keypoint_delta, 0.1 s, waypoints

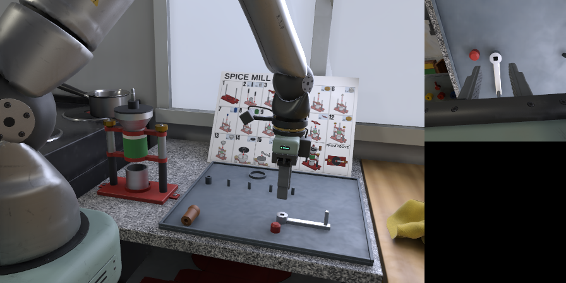R 153 326 711, -1 100 1, 29 0 96, 41. Camera 414, 0 30 95, 100 -1 0

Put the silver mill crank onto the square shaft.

R499499500501501501501501501
